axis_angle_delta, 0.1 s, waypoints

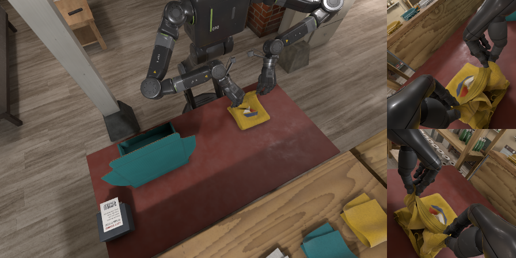R 356 -64 107, -6 11 -99, 90 43 0, 0, tips 14 41 123, 23 52 126, 6 46 124, -12 47 121, -28 49 110. L 357 74 107, -5 -11 -99, -91 42 0, 1, tips 16 -36 125, 22 -51 126, 2 -51 125, -12 -47 122, -28 -48 110. Base. Camera 826 -492 932, -45 17 -88, 44 90 -5

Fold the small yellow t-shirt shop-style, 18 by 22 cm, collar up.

right position: 1.7 -0.1 1.5; thumb: 0.5 3.1 -1.7; index: -0.5 -2.4 -1.1; middle: -0.1 -0.6 -0.3; ring: 0.0 0.0 0.0; little: 0.0 0.1 0.0
left position: 1.6 0.0 1.5; gripper: 0.0; thumb: 0.3 -3.9 -2.0; index: -0.4 2.1 -1.0; middle: 0.2 1.0 -0.5; ring: 0.0 0.0 0.0; little: 0.0 -0.1 0.0
base: 0.0 -0.1 0.0
